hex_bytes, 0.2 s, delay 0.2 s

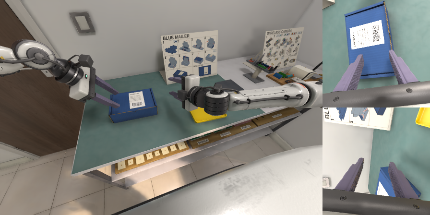R 52 328 428, -41 40 82, 10 91 -39, 60. L -204 334 346, 37 87 32, 24 24 -94, 61. Base. Head -17 49. Camera 1324, 0 75 66, 100 0 0

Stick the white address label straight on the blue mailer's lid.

80080080080080080088E6AE7F66A2800800800871800800800800800
